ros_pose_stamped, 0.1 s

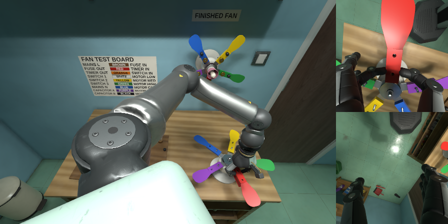R 522 -271 453, 0 0 -100, 0 100 0, 126, tips 0 -75 145, 23 74 147, 0 74 147, -23 74 147. L 514 210 124, 1 -14 -99, -96 27 -4, 25, tips 0 24 129, 23 -77 145, 0 -19 130, -23 -81 144. Base. Head 64 42. Camera 93 75 784, 32 66 -67, 90 -44 0
right_pose: {position: {x: 0.5218, y: -0.2706, z: 0.4527}, orientation: {x: 0.000, y: -1.000, z: 0.000, w: 0.001}}
right_gripper: {position: 0.1261}
right_thumb: {thumb_x: 0.0000, thumb_y: -0.0753, thumb_z: 0.1451}
right_index: {index_x: 0.0230, index_y: 0.0736, index_z: 0.1467}
right_middle: {middle_x: 0.0000, middle_y: 0.0736, middle_z: 0.1467}
right_ring: {ring_x: -0.0230, ring_y: 0.0736, ring_z: 0.1467}
left_pose: {position: {x: 0.5140, y: 0.2097, z: 0.1238}, orientation: {x: 0.601, y: -0.797, z: 0.056, w: 0.038}}
left_gripper: {position: 0.0246}
left_thumb: {thumb_x: 0.0000, thumb_y: 0.0238, thumb_z: 0.1292}
left_index: {index_x: 0.0230, index_y: -0.0771, index_z: 0.1448}
left_middle: {middle_x: 0.0000, middle_y: -0.0186, middle_z: 0.1297}
left_ring: {ring_x: -0.0230, ring_y: -0.0814, ring_z: 0.1441}
base: {forward: 0.0000, left: 0.0000, turn_left: 0.000}
head: {pan: 1.114, tilt: 0.739}

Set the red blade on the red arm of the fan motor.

right_pose: {position: {x: 0.5217, y: -0.2706, z: 0.4528}, orientation: {x: 0.000, y: -1.000, z: 0.000, w: 0.001}}
left_pose: {position: {x: 0.5144, y: 0.2090, z: 0.1183}, orientation: {x: 0.600, y: -0.797, z: 0.057, w: 0.038}}
left_gripper: {position: 0.0099}
left_thumb: {thumb_x: 0.0000, thumb_y: 0.0171, thumb_z: 0.1268}
left_index: {index_x: 0.0230, index_y: -0.0777, index_z: 0.1447}
left_middle: {middle_x: 0.0000, middle_y: -0.0082, middle_z: 0.1250}
left_ring: {ring_x: -0.0230, ring_y: -0.0820, ring_z: 0.1438}
